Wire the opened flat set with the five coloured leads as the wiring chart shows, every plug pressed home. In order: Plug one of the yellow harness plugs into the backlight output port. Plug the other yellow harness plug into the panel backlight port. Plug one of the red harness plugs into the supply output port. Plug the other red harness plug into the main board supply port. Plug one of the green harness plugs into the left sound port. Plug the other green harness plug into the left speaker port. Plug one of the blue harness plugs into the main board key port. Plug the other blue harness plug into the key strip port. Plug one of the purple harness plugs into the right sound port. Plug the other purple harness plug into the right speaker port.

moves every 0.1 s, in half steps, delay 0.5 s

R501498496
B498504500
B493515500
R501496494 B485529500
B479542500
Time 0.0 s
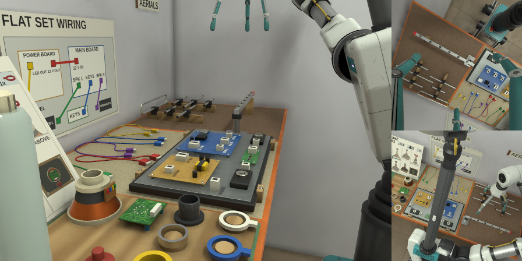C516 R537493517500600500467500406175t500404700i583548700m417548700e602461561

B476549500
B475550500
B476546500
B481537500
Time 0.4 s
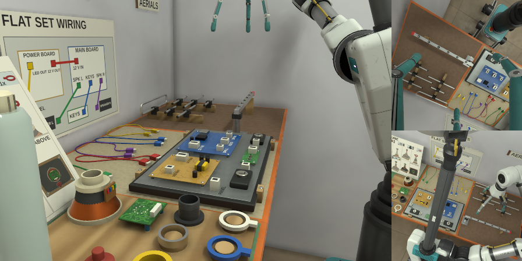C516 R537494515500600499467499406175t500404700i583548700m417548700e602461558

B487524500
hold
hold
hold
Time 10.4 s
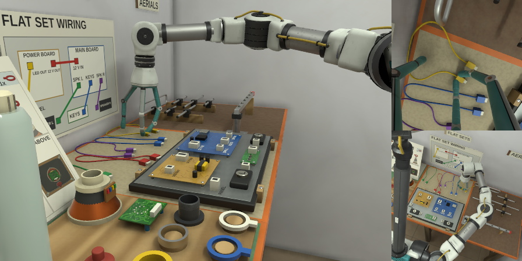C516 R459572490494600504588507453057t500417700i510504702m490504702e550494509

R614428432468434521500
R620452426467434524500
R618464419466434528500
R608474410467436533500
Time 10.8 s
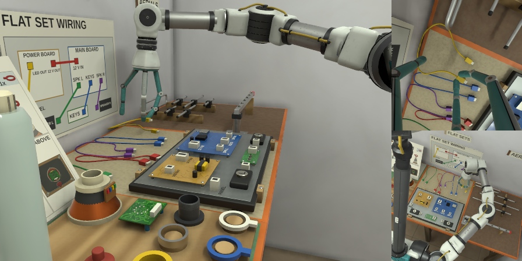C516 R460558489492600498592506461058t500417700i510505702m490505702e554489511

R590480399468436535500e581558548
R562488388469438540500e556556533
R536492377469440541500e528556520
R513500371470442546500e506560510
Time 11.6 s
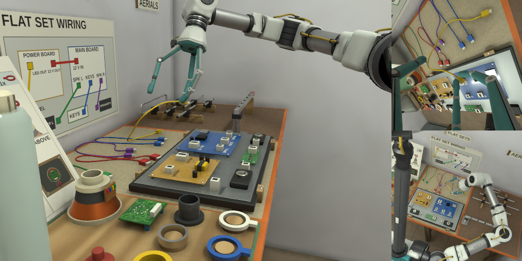C516 R490540463479587456592533522058t500417700i510505702m490505702e583497532

R481512349474458561500
R482530347474462561500e452600469
R483552357477468558500
R488574394482476545500
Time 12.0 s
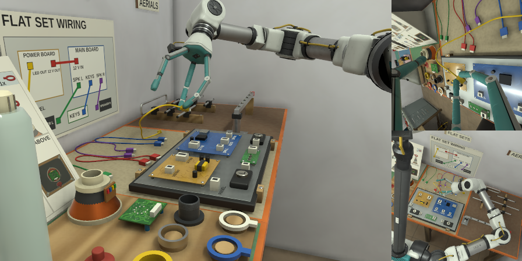C516 R491540441476574437570558541058t500417700i510507702m490504702e582506532

R494584434488486532500
R500564469
R502538486
hold
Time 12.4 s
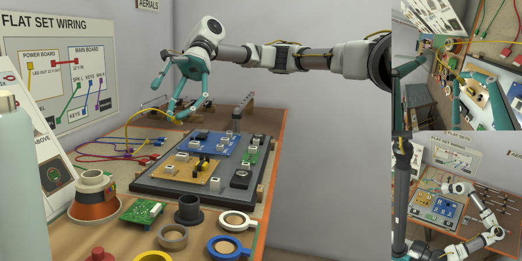C516 R487541417473555421537582545059t500417700i509509702m490504702e575519529

hold
hold
hold
hold
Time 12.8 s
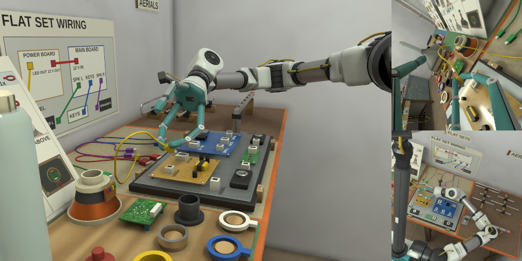C516 R486552403472543414514590540059t500417700i508512702m491501701e572534524

hold
hold
hold
hold
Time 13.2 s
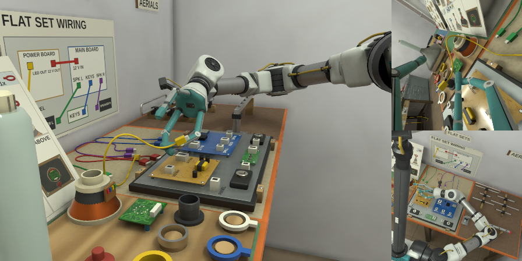C516 R486554402471542414513591540058t500417700i492510697m511498694e572535524

hold
hold
hold
hold
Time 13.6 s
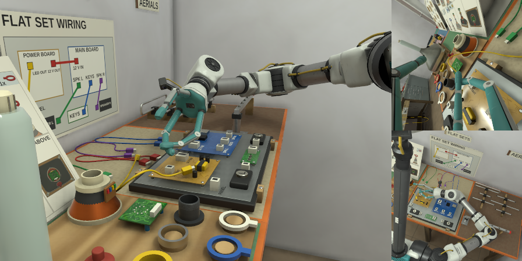C516 R486554402471542414513591540059t500417700i492509697m511498693e572535524

hold
hold
hold
hold
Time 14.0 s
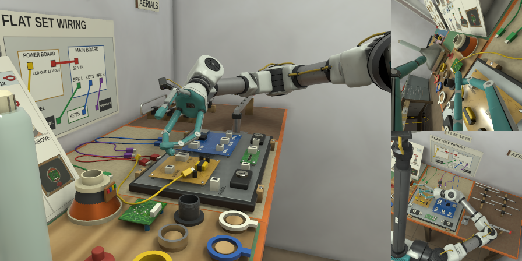C516 R486554403471542414513591540059t500417700i492509697m511498693e572535524

hold
hold
hold
hold
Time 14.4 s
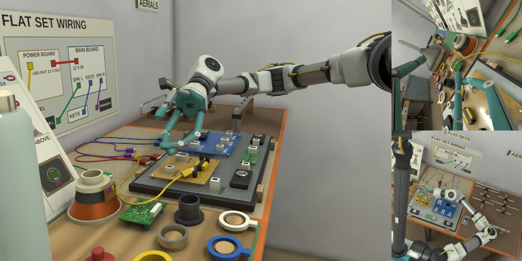C516 R486554403471542414513591540059t500417700i492509697m511498693e572535524

hold
hold
hold
hold
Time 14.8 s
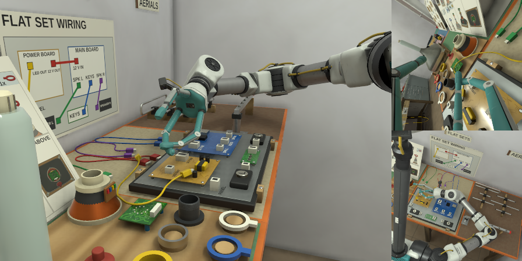C516 R486554403471542414513591540059t500417700i492509697m511498693e572535524

hold
hold
hold
hold
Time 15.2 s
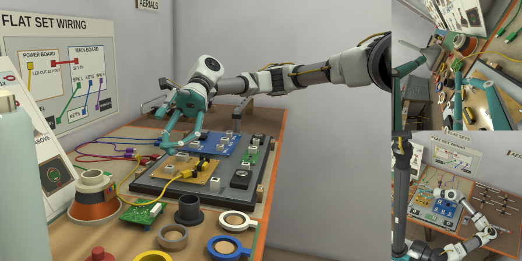C516 R486554403471542414513591540059t500417700i492509697m511498693e572535524

hold
hold
Rt500497501i516495501m486504504
hold
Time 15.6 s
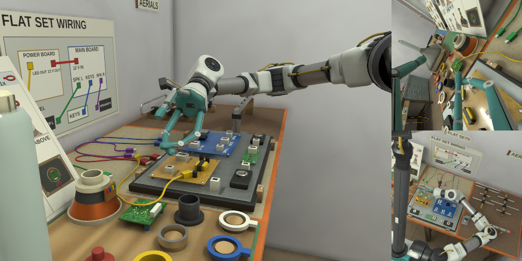C516 R486554403471542414513591540059t500417700i492509697m511498693e572535524

Rt500496501i515497502m486505504
Rt500493499i513502501m488508503
Rt500492499m488508502
Rt500493499m488507502
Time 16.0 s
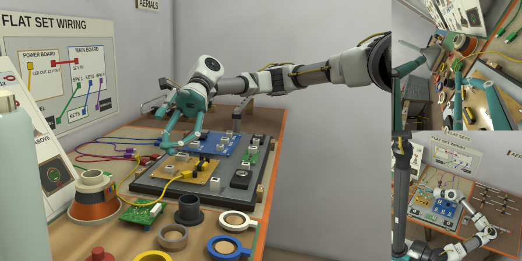C516 R486554403471542414513591540059t500417700i492509697m511498693e572535524

hold
hold
hold
R506488493514504485500
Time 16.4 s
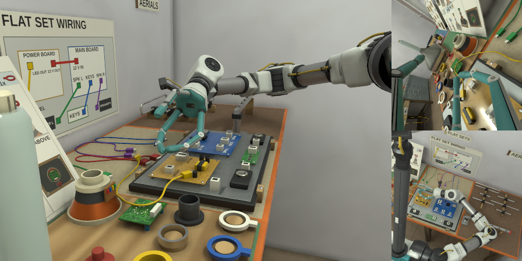C516 R486554403471542414513591540060t500410701i511507699m495503698e572535524

R511480488530508473500
R514474485543514462500
R517478482548518457500
R513482483553522456500
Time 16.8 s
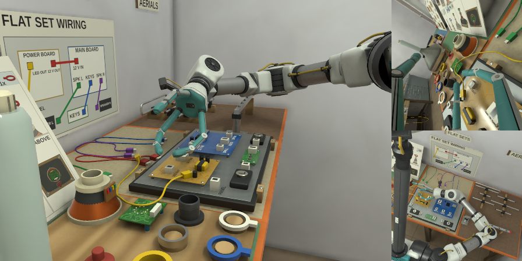C516 R486554403471542414513591540078t500403700i517510699m483509700e572535524

R511484482554526458500
R509488480554528460500e425358421
R510492478555530463500
R508496477557530465500
